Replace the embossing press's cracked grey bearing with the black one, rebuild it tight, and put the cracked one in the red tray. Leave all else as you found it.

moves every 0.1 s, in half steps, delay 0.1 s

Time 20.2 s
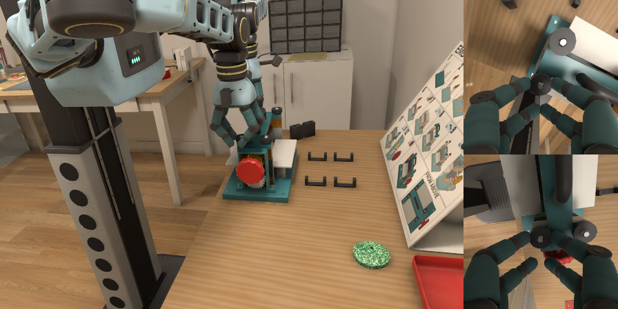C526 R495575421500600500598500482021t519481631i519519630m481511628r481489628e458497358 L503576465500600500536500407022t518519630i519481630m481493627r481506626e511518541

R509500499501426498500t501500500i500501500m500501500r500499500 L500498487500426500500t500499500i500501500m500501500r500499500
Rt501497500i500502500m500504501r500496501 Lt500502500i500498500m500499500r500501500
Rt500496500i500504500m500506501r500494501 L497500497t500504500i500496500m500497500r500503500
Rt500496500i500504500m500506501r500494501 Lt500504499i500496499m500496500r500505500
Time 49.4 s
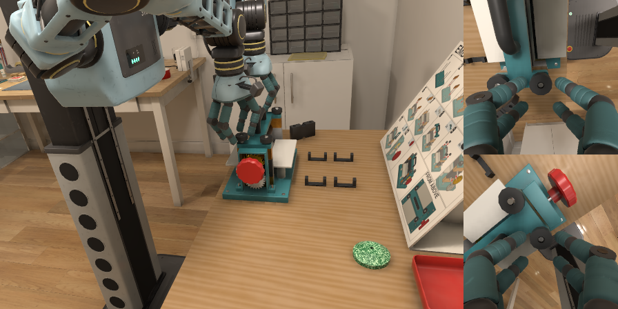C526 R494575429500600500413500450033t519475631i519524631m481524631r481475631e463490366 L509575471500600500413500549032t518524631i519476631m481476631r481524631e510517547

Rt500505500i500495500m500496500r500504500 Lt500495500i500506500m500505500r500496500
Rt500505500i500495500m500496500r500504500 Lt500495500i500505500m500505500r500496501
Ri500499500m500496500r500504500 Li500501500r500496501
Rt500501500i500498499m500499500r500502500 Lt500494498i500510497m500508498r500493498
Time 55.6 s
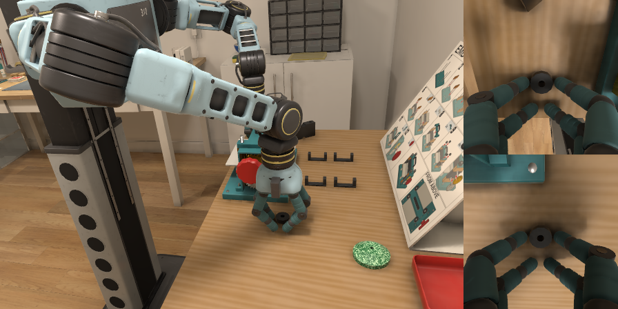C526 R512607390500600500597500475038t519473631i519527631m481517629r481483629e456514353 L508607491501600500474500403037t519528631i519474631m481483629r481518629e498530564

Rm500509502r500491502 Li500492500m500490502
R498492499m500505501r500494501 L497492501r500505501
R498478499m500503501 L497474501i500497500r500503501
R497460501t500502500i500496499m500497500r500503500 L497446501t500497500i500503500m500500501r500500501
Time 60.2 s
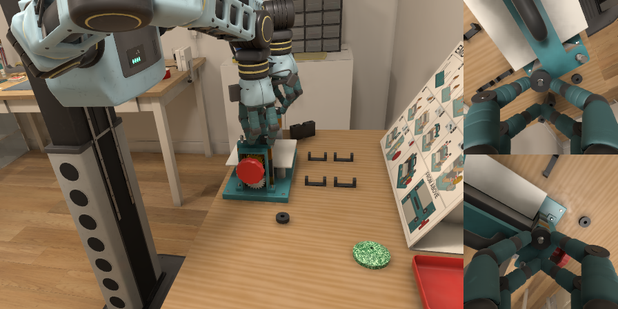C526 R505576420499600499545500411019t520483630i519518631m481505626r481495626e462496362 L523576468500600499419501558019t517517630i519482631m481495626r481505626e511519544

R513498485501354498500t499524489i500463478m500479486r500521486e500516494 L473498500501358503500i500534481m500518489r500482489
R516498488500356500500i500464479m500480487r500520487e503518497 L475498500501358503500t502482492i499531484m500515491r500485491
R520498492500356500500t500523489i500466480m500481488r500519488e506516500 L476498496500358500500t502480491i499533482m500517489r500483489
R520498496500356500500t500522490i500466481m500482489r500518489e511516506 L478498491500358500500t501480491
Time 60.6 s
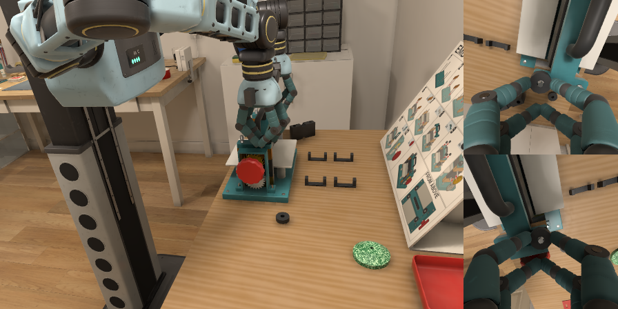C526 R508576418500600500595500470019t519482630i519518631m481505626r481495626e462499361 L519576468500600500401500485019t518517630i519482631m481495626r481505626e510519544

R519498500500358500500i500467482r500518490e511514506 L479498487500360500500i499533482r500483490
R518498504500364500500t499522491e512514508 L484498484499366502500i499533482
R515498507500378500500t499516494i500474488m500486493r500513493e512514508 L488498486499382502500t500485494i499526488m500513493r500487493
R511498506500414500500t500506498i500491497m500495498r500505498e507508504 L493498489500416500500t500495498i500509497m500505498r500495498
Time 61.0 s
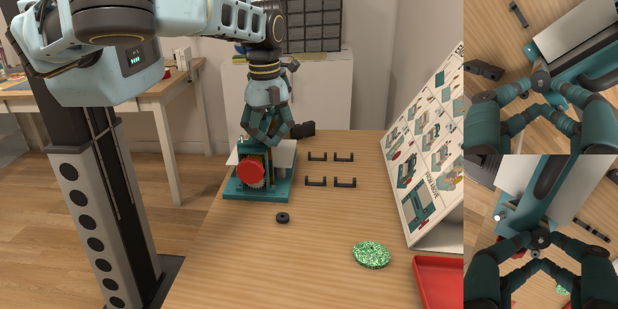C526 R511576418500600500589500545019t519482630i519518631m481505626r481495626e464501362 L516576466500600499439500421019t519517630i519482631m481495626r481505626e511520543

Rt500499500i500501500m500501500r500499500 Lt500501500i500499500m500499500r500501500
Rt500497500i500503500m500503500r500497500 Lt500503500i500497500m500497500r500503500
Rt500495500i500505500m500505500r500495500 L498498499500494500500t500504500i500495500m500495500r500505500
Rt500493500i500506500m500512502r500488502 Lt500506500i500493500m500488502r500512502
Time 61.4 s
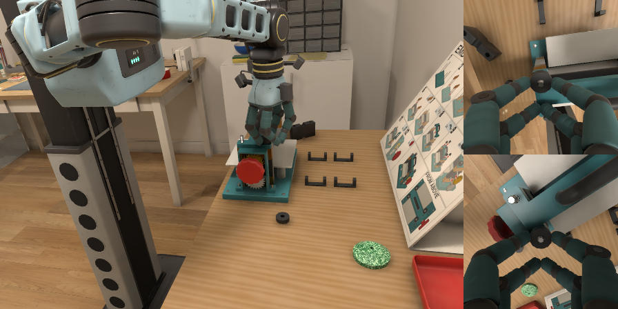C526 R512576419500600500573500569025t519480631i519521631m481508627r481492627e464501363 L516575465500600500463500407025t518521630i519480631m481492627r481508627e511520542

R496498501500506500500t500495500m500514503r500486503 L500500500500506500500t500506500i500496500m500486503r500514503
R492498498500538500500t500498500i500502499m500513503r500488503 L509500499500540500500t500502501m500487504r500513504
R487498494500578500500i500501500r500492503 L517500499500578500500
R481500494500616500500m500505502r500495502 L519498500500616500500m500495502r500505502
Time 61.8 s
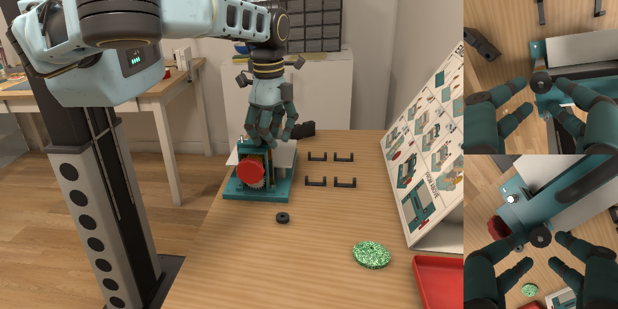C526 R512575419500600500579500561035t519474631i519525631m481521630r481479630e464501362 L517576465500600500454500411034t518526631i519475631m481479630r481521630e511520542

R477500495500640500500m500503501e489486494 L514498502500640500500
R476500503500652500500e492482498 L510498509499652497500m500498500
R478498510501658498500i500499500r500499500e497480503 L510498516499656497500r500501500
R484498516500660500500r500499500e503484509 L513498517498658499500
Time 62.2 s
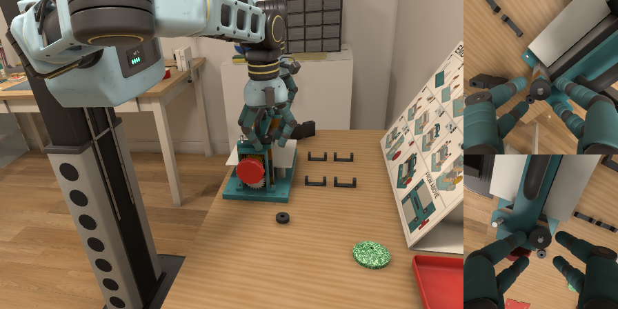C526 R509576418500600500600500491035t519475631i519526631m481524631r481476631e462499361 L519575466500600500406500466033t518525631i519475631m481476631r481524631e511519542

R491498520500660500500e510486516 L517500512500658500500
R494498519500660500500e510486516 L518500502500658500500
R493498515500658500500e508484515 L519500493501658498500
R486498512501650498500e503482511 L514498488499650497500
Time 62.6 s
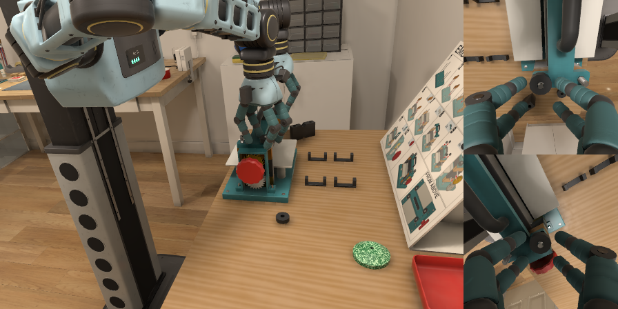C526 R508575421500600500556500417034t519475631i519525631m481525631r481475631e463496364 L522575467499600500414500550033t518525631i519475631m481475631r481525631e511519543

R479500512501632498500t500504500i500495500m500495500r500505500e499482508 L511498485499634497500t500495500i500505500m500505500r500495500
R480498510500592500500 L506498489500592500500
Ri500495500r500505500 L502500494500550500500t500495500r500495500
R493498502500520500500t500504500i500496500m500497500r500503500 L501500498500520500500t500497499i500504499m500504499r500496499
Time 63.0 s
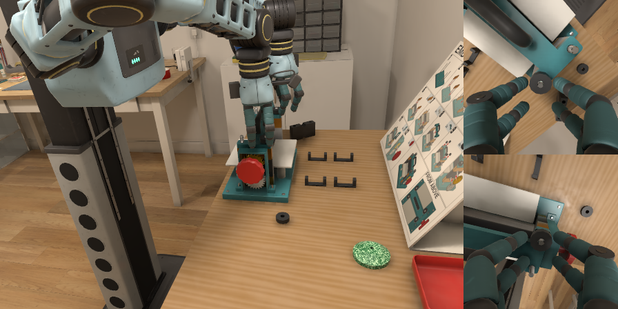C526 R505575423500600500492500400027t519478631i519521631m481521631r481479631e463494365 L524575465500600499465500593026t518521631i519479631m481479631r481521631e511519541

R496500499500500500500i500494498m500495498r500506498 L498500499500500500500t500489497i500516495m500515495r500484495
R497500495500464500500t500511497i500481493m500483494r500518493 L494498504500464500500t500485494i500523491m500522491r500478491
R497500489500422500500t500517493i500471486m500473487r500528487 L490498512500422500500i500521492m500519493r500481492
R501498484500384500500i500473487m500477489r500523489 L487498515500384500500t500488496i500518494m500508497r500492497
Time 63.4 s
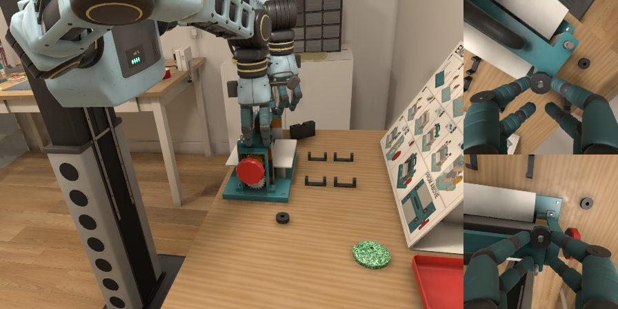C526 R505576422500600500497500400021t519481630i519518631m481512628r481489628e463494364 L524576465500600500460500592020t518518631i519481631m481493626r481506626e511519541

R504498480500360500500t499515495i500476490m500488495r500511495e492516485 L482498515500360500500t500491498i500513496m500500501r500500501
R511498480500348500500t499510497i500481493m500495499r500505499e495516488 L479498514500348500500t500494498i500510497m500497502r500503502
R514498483500342500500t499508498i500485495m500498500r500501500e499516491 L475498511500344500500t501495499i500507498m500495502r500505502
R517498487500342500500t500506498i500488496m500501501r500499501e502518494 L473498504501342503500t501496499i500506498m500494502r500506502
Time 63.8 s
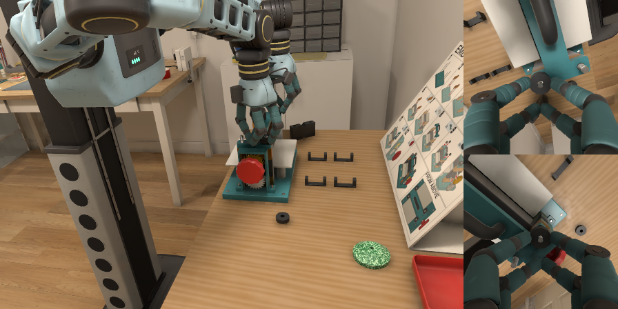C526 R506576419500600500566500425020t518482630i519518631m481506627r481494627e462497361 L522575468500600499408501540021t518518631i519481631m481492628r481507628e511519544

R520498492500342500500t500504499i500491498m500503502r500496502e506518500 L475498500501342503500t500497499i500505499m500494502r500506502
R520500496500340500500t500503499i500493498m500505502r500495502e508514502 L475500494499340502500t500498500i500504499m500494502r500505502
R521500500500342500500t500502500i500495499m500506502r500494502 L478500491500342500500r500504501
R520500504500350500500i500496499r500495502 L481500488500350500500i500503499m500496501r500503501
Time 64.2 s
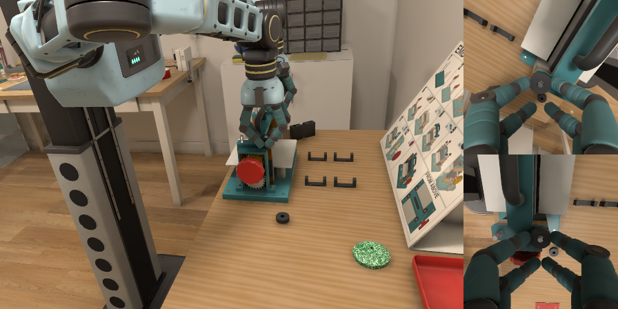C526 R509575418500600500600500502022t519481631i519519631m481510629r481491629e463499361 L518575467500600499410500455022t518519631i519480631m481486630r481514630e511520544

R517500507500366500500t500501500i500497499r500497501 L483500486499366502500t500498499i500502499m500498500e504498487
R510500507501406498500i500499500m500499500r500501500 L488500490499406502500t500499500i500501500m500501500r500499500e503498490
R505500504501446498500t500499500i500501500m500498499r500502499 Lt500501500i500499500m500501500r500499500
Rt500497500i500503500m500500499r500500499 Lt500503500i500497500m500499500r500502500
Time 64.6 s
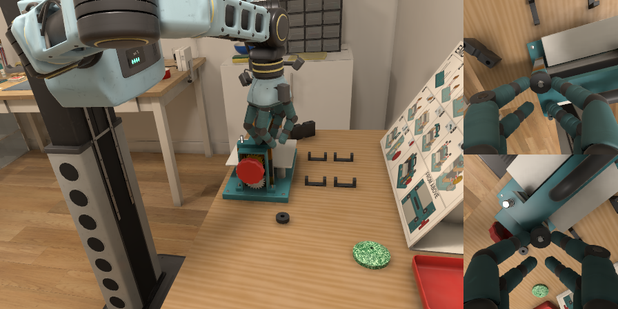C526 R512575419500600500576500565023t519480631i519520631m481513630r481488630e464501362 L516575465500600499458499409023t518519631i519480631m481484630r481515630e511520542

R497500501498500499500t500495500i500505500m500504500r500496500 L500500500500500500500t500505500i500495500m500495500r500505500
R494498498498538499500t500494500i500506499m500511501r500489501 L509498499500538500500t500506499i500494500m500492500r500509500
R487498496500578500500t500497500i500504500m500511502r500489502 L518498497501578498500t500504500i500497500m500493501
R481498494500616500500i500502500r500491502e490490493 L519498500501616498500t500501500m500495501r500506501
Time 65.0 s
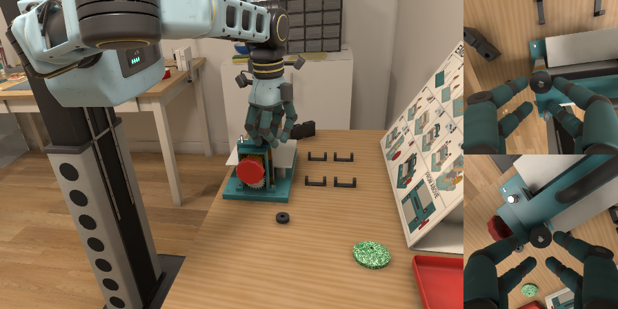C526 R512575419500600500579500561034t519475631i519525631m481517630r481483630e464501362 L517575465500600499454499411033t518525631i519475631m481479630r481520630e511520542

R477500495500640500500m500505501e489484494 L516498503501640498500
R477498501500652500500r500497500e494482500 L512498510500652500500m500498500
R478498510500658500500i500499500m500502500r500498500e497482503 L510498516498656499500r500501500
R484498516500660500500e503484509 L514500515498658499500m500499500
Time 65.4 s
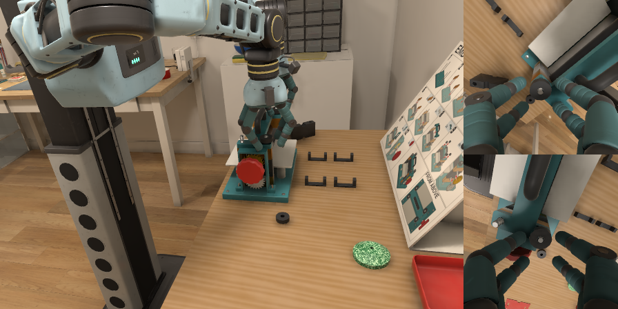C526 R509575418500600500600500491035t519475631i519526631m481524631r481476631e462499361 L519575466500600500406500467034t518525631i519475631m481476631r481524631e511519542

R491500520500660500500e510484516 L517500512499658497500
R494500519500660500500e510484516 L520500502501658498500
R495498515501658498500e508484515 L519498493501656498500
R486498512501650498500e501484509 L514500488500648500500
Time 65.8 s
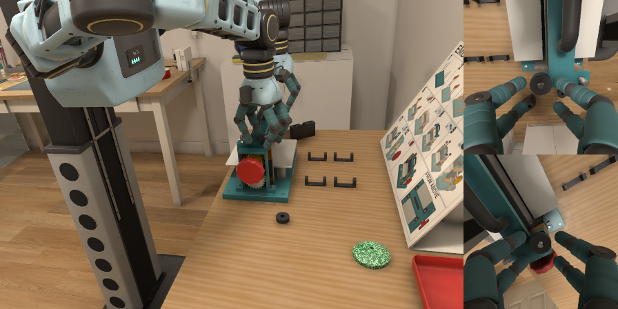C526 R507576421500600500556500417034t519475631i519525631m481525631r481475631e463496364 L522575467500600500414500551034t518525631i519475631m481475631r481525631e511519543

R477498512501634498500t500505500i500495500m500496500r500505500e498484506 L509498484500634500500t500494500i500505500m500505500r500495500
R479498508500592500500e499488504 L504498489500594500500
R486500506500550500500t500505500i500494500m500496500r500505500 Li500505500m500505500r500495500
Rt500501500i500499500m500499500r500501500 Lt500497499i500504499m500504499r500496499
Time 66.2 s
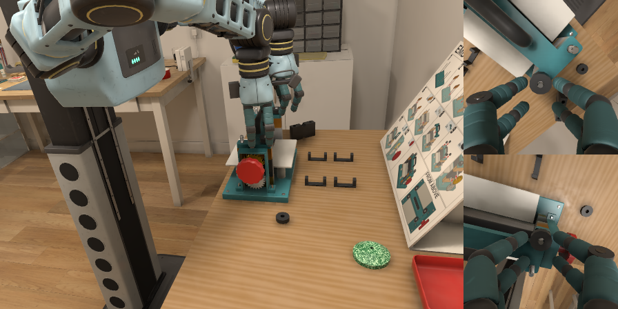C526 R505575423500600500492500400027t519479631i519521631m481522631r481479631e463494364 L524575465499600500465500594026t518520631i519478631m481479631r481521631e512518541

R497500501t500507498i500489496m500490497r500510497 L500500500t500490496i500514495m500513495r500487495
Rt500514495i500478491m500479492r500521492 Lt500488496i500518494m500517494r500483494
Rt500519492i500471486m500473488r500528487 Lt500489496
Rt500516494i500475489m500481492r500519491 Lt500489496
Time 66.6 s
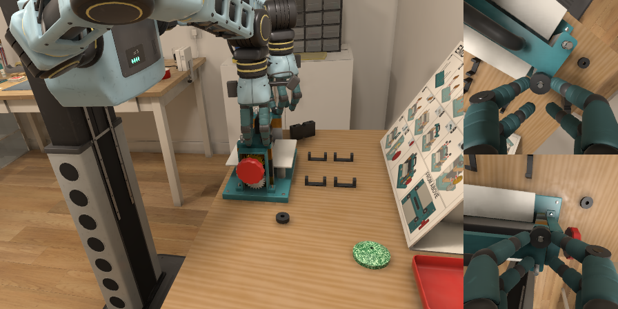C526 R505576423500600500487500401021t519481630i519518630m481510627r481491627e463494365 L524575465499600500469500595020t518518630i519481630m481491627r481509627e512518540

Rt500514495i500479491m500493497r500507497 Lt500491497i500513495m500501500r500499500
R499498497500480500500t500509498i500486496m500500501r500500501 L497498503498480499500t500494499i500508498m500495502r500505502
R499498491500442500500t500507499i500489497m500503502r500497502 L495498509500442500500t500496500i500506499m500493503r500507503
R500498485500402500500t500505499i500492498m500505502r500495502 L489498513500402500500t500497500i500504499m500492503r500508503
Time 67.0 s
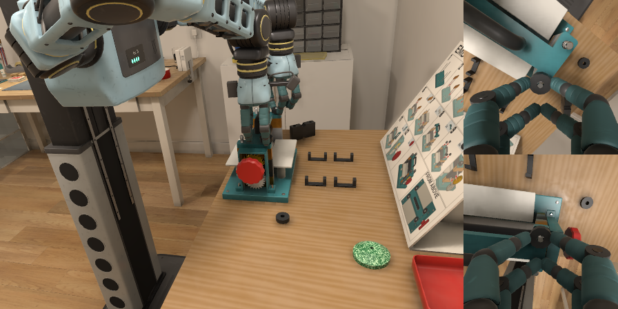C526 R505576423500600500492500400021t519482630i519518631m481507627r481494627e463494364 L524575465500600499464500593021t518518631i519481631m481492627r481508627e511518541

R504498482500372500500t500504499i500493498m500506502r500494502e492516485 L484500516500370500500t500497499i500503499
R509500480500354500500t500503499i500494498m500506502r500494502e494516487 L481500515500354500500t500498499i500503499m500495501r500505501
R512500481500346500500t500502500i500495499m500506502r500495502e497516491 L477500512500346500500i500502499m500496501r500504501
R516500484500342500500i500496499r500496502e500518494 L477500507499342502500t500499500
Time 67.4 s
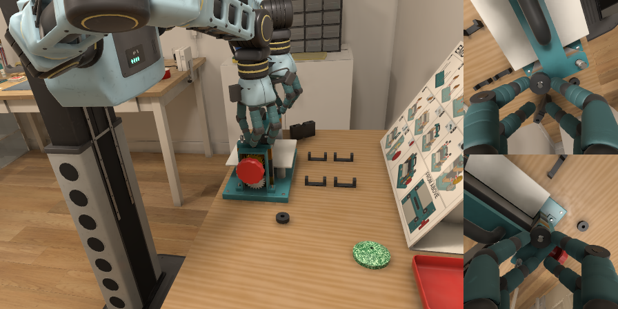C526 R506575420500600500557500418022t519481631i519519631m481513629r481488629e462496362 L522575467500600499413501550022t518518631i519480631m481484630r481515630e511519544

R520500490500340500500i500497499m500504501r500497501e505520497 L476500503499342502500t500498499i500504499m500499500r500501500
R521500494500340500500t500502499r500497501e506516500 L475500498499342502500t500495499i500508498m500504499r500496499
R521500498498340499500 L477500493501342503500t500494498i500509497m500506498r500494498
R522500505498346499500i500497499 L478500489501346503500t500493498i500511497m500507498r500493498
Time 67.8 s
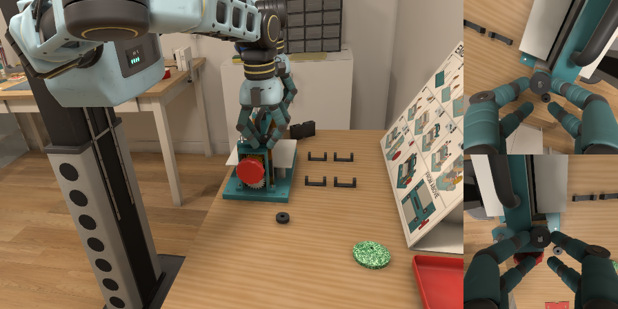C526 R509575418500600500600500491023t519480631i519519631m481517630r481485631e462499361 L519575468500600499406500466022t518518631i519480631m481484630r481516630e510520544

R518500508500356500500r500499500 L481500486501356503500i500509497m500504499r500496499
R514500509500384500500t500501500i500499500 L487500489500384500500t500497499i500504499m500501500r500499500
R508500507500426500500t500500501i500500501r500501500 L492500493500426500500t500501500i500499500m500497501r500503501
Rt500498500i500502500m500502500r500498500 Lt500502500i500497500m500494501r500506501
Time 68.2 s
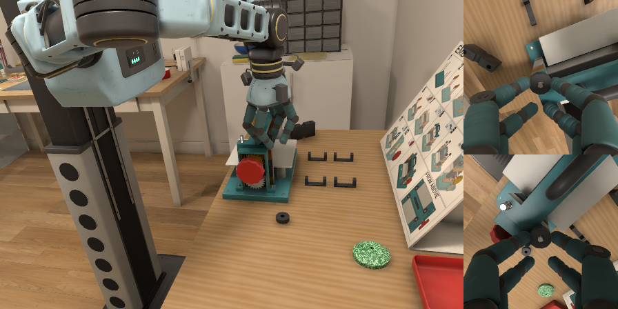C526 R512575419500600500579500562023t519480631i519519631m481517630r481484631e464502362 L516575465500600499455499411022t518519631i519480631m481489628r481511629e511521542

Rt500496500i500504500m500504500r500496500 Lt500504500i500495500m500492501r500508501
R496498499501518498500t500494499i500506499m500506500r500492500 L502498501500518500500t500505500i500494500m500491501r500509501e502490494
R491498495501560498500t500496499i500504499r500493500e494488498 L513498498500558500500t500505500i500497500m500492501r500508501
R483498493500600500500t500498500m500504501 L520498498500600500500m500494501r500506501
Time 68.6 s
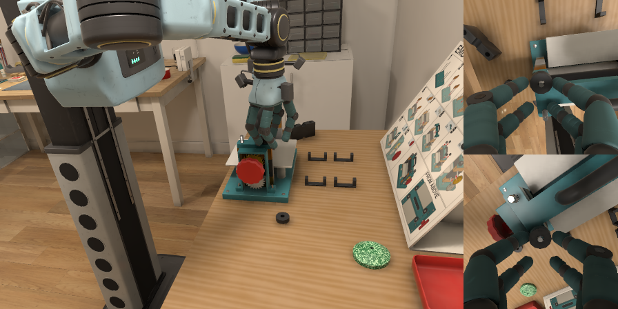C526 R512575419500600500576500565032t519475631i519524631m481521630r481479631e464501362 L516575465500600499459499409031t518523631i519475631m481481630r481519630e511520542

R477498493500630500500i500501500r500497500 L516498501501630498500t500501500m500496501r500504501
R475498498500648500500 L513498506499648497500r500503501
R477498505500656500500m500501500e496486501 L510498514499654497500
R481500513500658500500e502486507 L512500516498658499500m500499500
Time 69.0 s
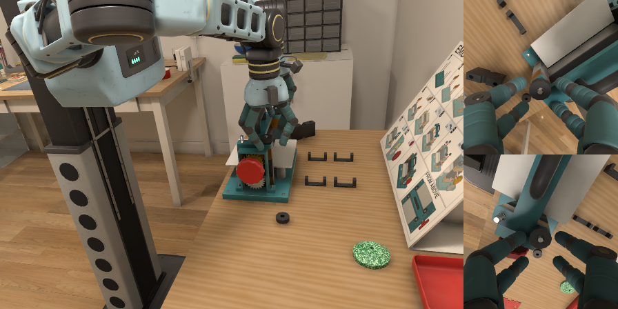C526 R509575418500600500600500501035t519474631i519525631m481524631r481475631e462499361 L519575465500600500410500456034t518525631i519475631m481476631r481524631e511519542

R488500519500658500500e508482515 L516500516500658500500
R493500521500658500500e510484516 L518500508500658500500
R495498517500660500500e509482518 L520498498501658498500
R491498514500654500500e505482512 L516498488499654497500
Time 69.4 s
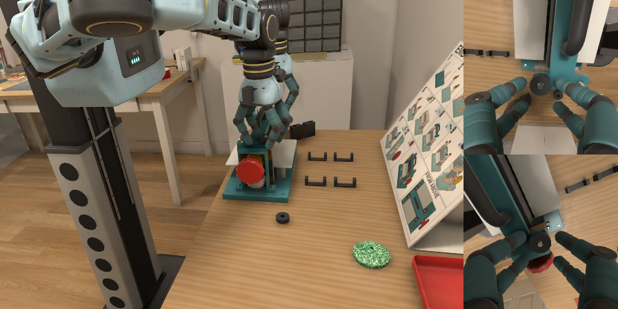C526 R507575421500600500565500424035t519474631i519526631m481525631r481475631e463496364 L522575467500600500409500541034t518525631i519475631m481475631r481525631e511519543

R481498513501644498500e499482508 L513498485499644497500
R477498512501614498500t500505500i500495500m500495500r500505500e498484506 L509498486500614500500t500495500i500504500m500504500r500495500
R483498507500572500500 L503500490500572500500
Rt500505500i500495500 Lt500495500i500504500m500504500r500495500
